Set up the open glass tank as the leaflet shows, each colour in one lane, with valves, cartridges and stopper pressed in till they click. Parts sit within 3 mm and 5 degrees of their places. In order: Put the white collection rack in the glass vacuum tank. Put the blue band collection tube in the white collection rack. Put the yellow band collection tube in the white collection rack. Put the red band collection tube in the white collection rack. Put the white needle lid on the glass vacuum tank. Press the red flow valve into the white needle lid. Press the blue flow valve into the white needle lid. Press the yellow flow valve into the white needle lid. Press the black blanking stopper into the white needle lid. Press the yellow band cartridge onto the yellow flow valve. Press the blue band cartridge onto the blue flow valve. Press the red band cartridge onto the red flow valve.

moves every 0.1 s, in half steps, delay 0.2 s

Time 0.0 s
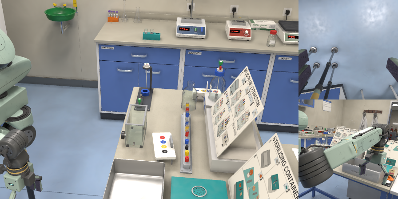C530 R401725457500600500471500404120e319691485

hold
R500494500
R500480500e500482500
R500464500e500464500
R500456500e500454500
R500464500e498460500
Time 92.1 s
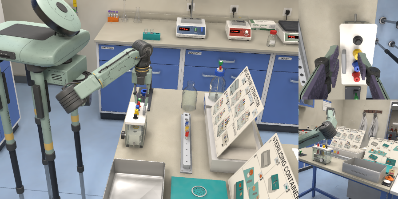C530 R497698593500600501400500508032e428673548

R609504524
R613512525
R608520521e584502543
R604536520e579510541
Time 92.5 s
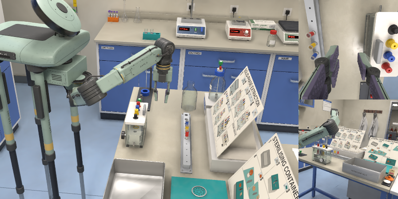C530 R521697598499600501400499508032e448669556

R594554518e570522533
R578576516e557536520
R563592513e543542508
R543602508e528546496
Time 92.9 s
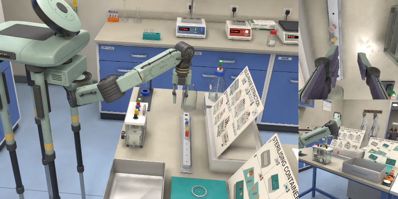C530 R544706603499600501400499508032e468674566

R526602504
R510580502
R504554501
R500526500
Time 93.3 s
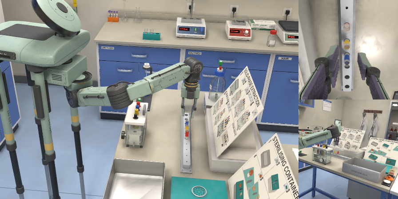C530 R552726605499600500400499508032e473683565

R500510500
hold
hold
R500514500
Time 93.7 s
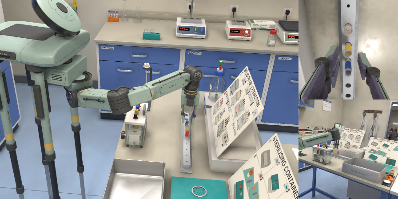C530 R552731605500600500400500509032e473685564

R500530500
R500544500e499514494
R500548500
R498542500
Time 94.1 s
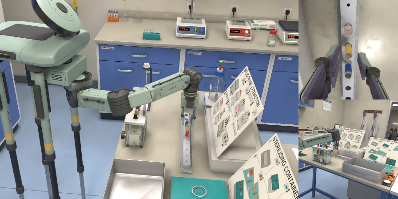C530 R552736605500600500400500509032e473687563

R500530500
R500516500
R500506502
hold
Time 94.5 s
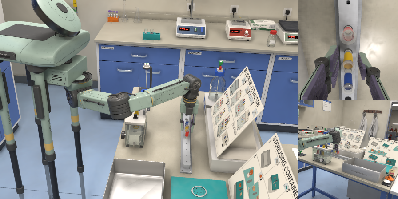C530 R552743605500600500400500508032e473690562

R500500500500500500476
hold
hold
hold
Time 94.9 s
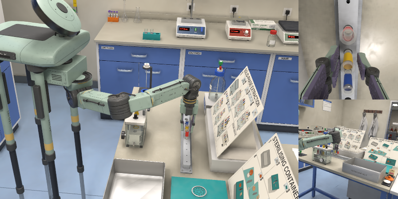C530 R552743605500600500400500508024e473690562

hold
hold
hold
hold
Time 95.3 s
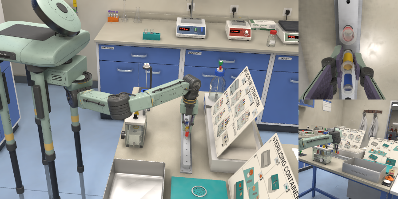C530 R552743605500600500400500508017e473690562

hold
hold
R500480500
R500456500
R498424500e499460514
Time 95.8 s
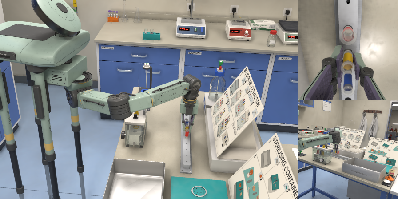C530 R552743605500600500400500508017e473690562

R492404500
R482396500
R467400498
R451404497e465450500
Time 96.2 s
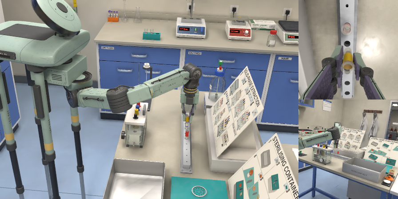C530 R551726605501600500400500508017e472683564

R435412495e452450493
R421422494
R414434492500500502500
R405442492
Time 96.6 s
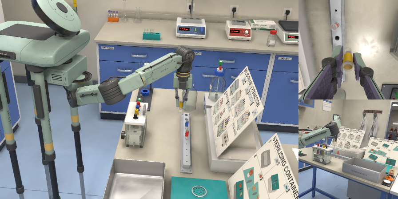C530 R538705604501600500400501508017e462671562

R403448494e429476477
R397458492e423480478
R393468491e420490475
R391480491e420502473
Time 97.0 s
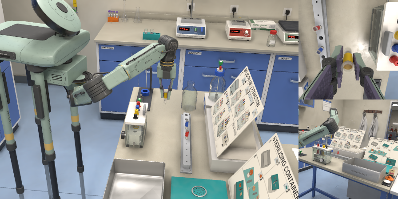C530 R517693603501600500400501508017e446666557

R393494491e421510471
R401514493e424518472
R417530495
R451540497
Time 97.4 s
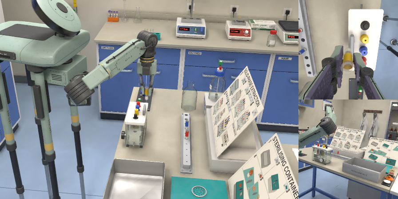C530 R498691601501600499400501508017e433667553

R482540498
R498526500
hold
hold
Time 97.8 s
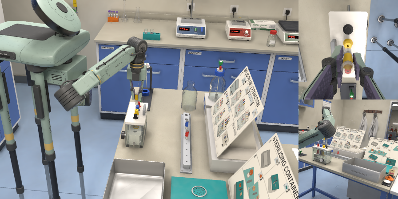C530 R489699600500600500400500508017e424672549

hold
R502510500
R500520500
R500522500
R500518498
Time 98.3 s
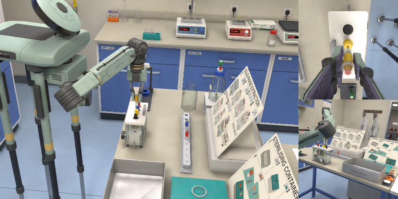C530 R489700600500600500400500508017e424673548

R500516500
R500520500
R500524500
R502526499
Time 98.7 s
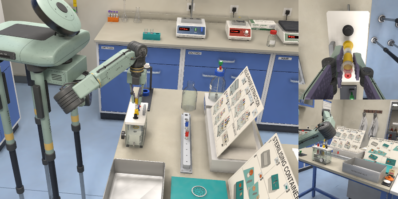C530 R489703600501600500400501509017e424675547

R500520498
hold
hold
R500510500
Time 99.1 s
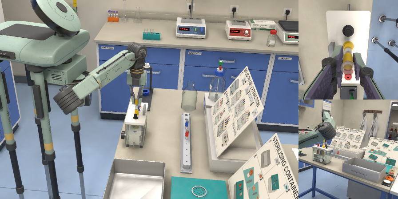C530 R489704600501600500400501509017e424675547

R500502500500500502515
R500500500
hold
hold
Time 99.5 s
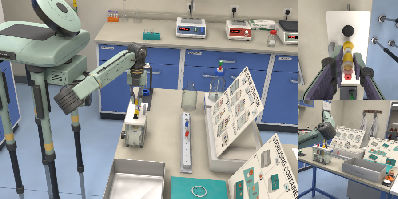C530 R489704600500600500400500509022e424675547

hold
hold
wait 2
R500480500
R502458500
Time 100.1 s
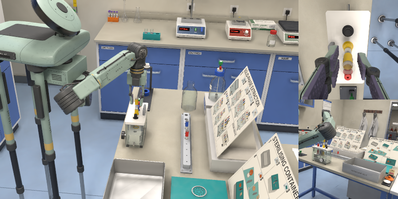C530 R489704600500600500400500509032e424675547

R506430501
R516416504
R549440511
R584480520
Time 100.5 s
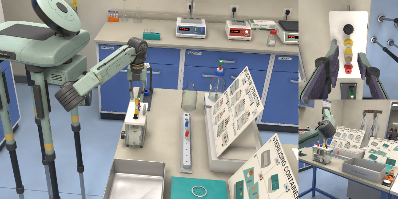C530 R489696600500600500400500509032e425671549

R603508524
R607522527e580488533
R601536526e574498528
R597550523e573510523
